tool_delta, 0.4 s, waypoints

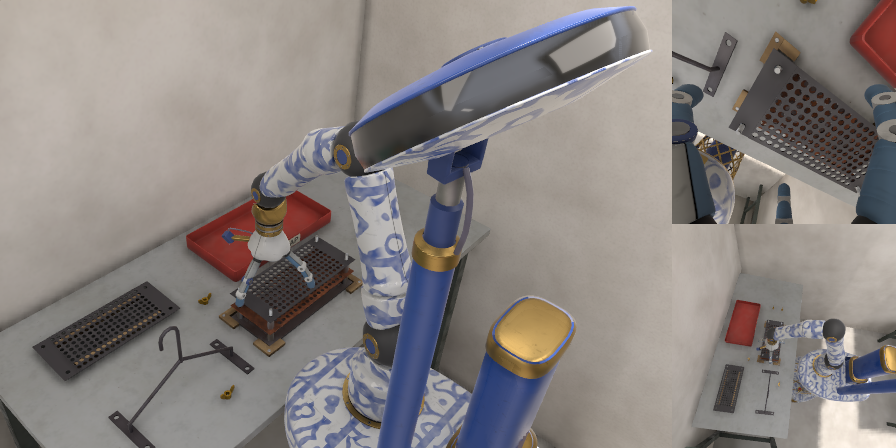R -84 1002 1063, 0 100 -1, 58 1 81, 142, tips 0 -96 138, 83 48 138, -83 48 138. Base. Camera 1130, 4 61 79, 100 -7 0

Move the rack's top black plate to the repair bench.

R498522509499501509500t500500500i500500500m500500500 B500500500
